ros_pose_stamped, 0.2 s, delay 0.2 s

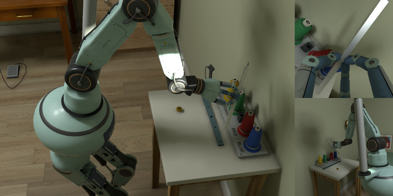R 536 95 210, 90 24 -36, 40 -77 50, 6, tips 0 -15 145, 5 7 142, -6 7 143. Base. Camera 405 -953 1198, -14 69 -71, 98 20 0
pose: {position: {x: 0.5365, y: 0.0946, z: 0.2098}, orientation: {x: 0.756, y: 0.330, z: 0.559, w: 0.086}}
gripper: {position: 0.0059}
thumb: {thumb_x: 0.0000, thumb_y: -0.0155, thumb_z: 0.1452}
index: {index_x: 0.0053, index_y: 0.0069, index_z: 0.1422}
middle: {middle_x: -0.0056, middle_y: 0.0067, middle_z: 0.1426}
base: {forward: 0.0000, left: 0.0000, turn_left: 0.000}

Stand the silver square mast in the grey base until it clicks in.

pose: {position: {x: 0.5684, y: 0.1315, z: 0.2047}, orientation: {x: 0.727, y: 0.202, z: 0.655, w: -0.046}}
gripper: {position: 0.0040}
thumb: {thumb_x: 0.0000, thumb_y: 0.0051, thumb_z: 0.1337}
index: {index_x: -0.0107, index_y: -0.0061, index_z: 0.1283}
middle: {middle_x: 0.0114, middle_y: -0.0063, middle_z: 0.1276}
